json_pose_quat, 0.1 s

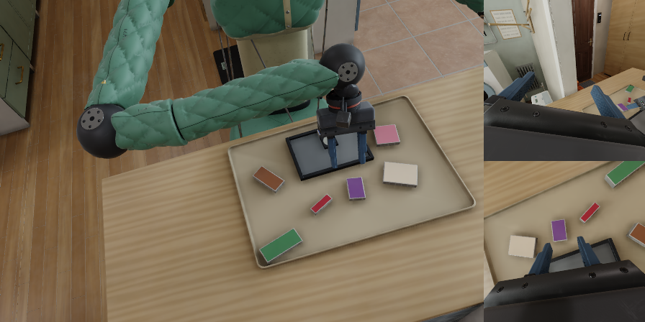R 660 124 71, 49 1 -87, 2 -100 0, 49. L 573 487 367, 97 -25 -7, -26 -90 -36, 110. Camera 1116 -10 831, -54 -11 -84, 6 98 -17
{"right": {"position": [0.660, 0.124, 0.071], "rotation": [0.001, -0.967, -0.011, -0.255], "gripper": 0.049}, "left": {"position": [0.573, 0.487, 0.367], "rotation": [0.039, -0.697, 0.223, -0.680], "gripper": 0.110}}

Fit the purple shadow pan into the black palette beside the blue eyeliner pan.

{"right": {"position": [0.694, 0.132, 0.064], "rotation": [-0.006, -0.967, 0.014, -0.255]}, "left": {"position": [0.573, 0.487, 0.368], "rotation": [0.040, -0.697, 0.224, -0.680]}}
